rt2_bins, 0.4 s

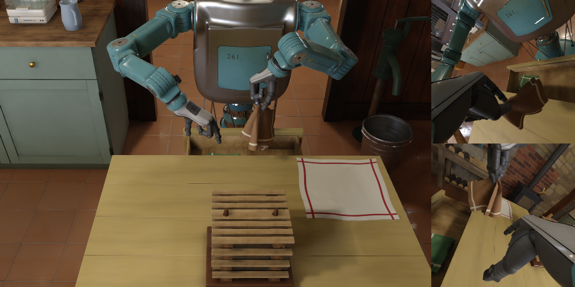R 584 -147 948, -12 10 -99, 42 91 4, 61, tips 15 -5 124, 15 99 125, 6 43 74. L 531 32 1022, 25 0 -97, 63 76 16, 0, tips 16 -40 122, 16 -55 124, 6 -45 63. Base. Camera 1661 -116 1779, -78 0 -62, 0 100 0

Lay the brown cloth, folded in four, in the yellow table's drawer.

0 143 138 128 153 167 114 81 128 125 128 128 130 128 128 128 128 128 128 128 128 128 128 255 128 128 128 128 128 128 128 128 128 128 128 128
